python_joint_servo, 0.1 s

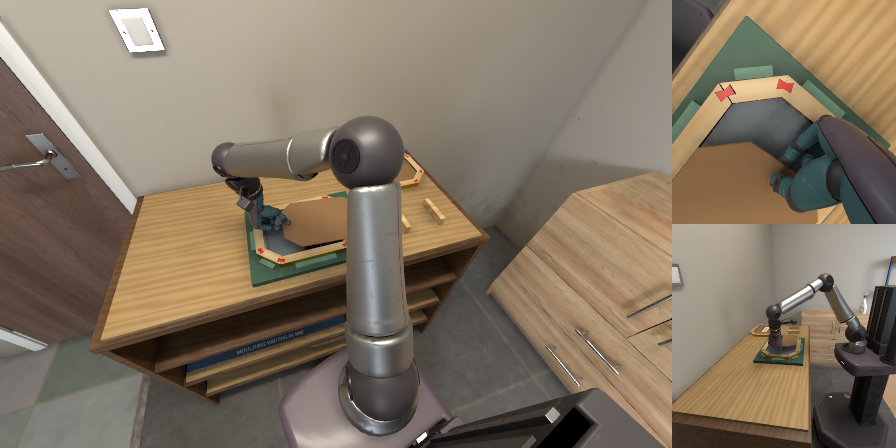R joints 20 35 43 86 -36 77 -49, 514 -4 74, -14 -76 -64, 14 62 -77, 0, tips 17 41 123, 18 54 125, 6 45 62, -10 43 56, -22 42 51. Torso joints 537. Base. Camera 12 114 603, 59 -34 -73, -49 -87 0
arm.servo_j([0.346, 0.607, 0.744, 1.495, -0.626, 1.342, -0.852])
arm.gripper.move(0.000)
arm.move_thumb(0.017, 0.041, 0.123)
arm.move_index(0.018, 0.054, 0.125)
arm.move_middle(0.006, 0.045, 0.062)
arm.move_ring(-0.010, 0.043, 0.056)
arm.move_little(-0.022, 0.042, 0.051)
torso.move(0.537)
base.move(0.000, 0.000, 0.000)

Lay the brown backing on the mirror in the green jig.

arm.servo_j([0.339, 0.610, 0.748, 1.493, -0.625, 1.338, -0.852])
arm.move_thumb(0.020, 0.060, 0.115)
arm.move_index(0.020, 0.033, 0.114)
arm.move_ring(-0.010, 0.042, 0.056)
